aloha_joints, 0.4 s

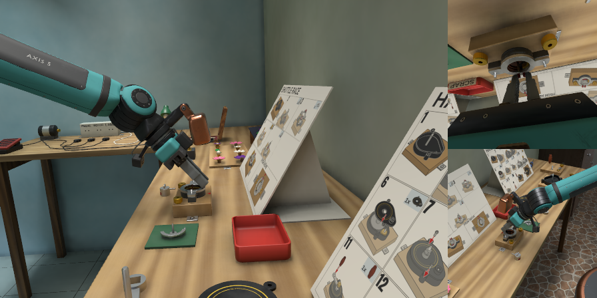R joints -46 -4 120 -36 34 56, 556 412 64, 61 17 -77, -26 97 0, 15. Camera 776 -276 284, -23 95 -20, 97 22 -5
[-0.808, -0.071, 2.092, -0.626, 0.598, 0.980, 0.14]

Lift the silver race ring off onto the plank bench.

[-0.809, -0.076, 2.082, -0.614, 0.611, 0.965, 0.00]
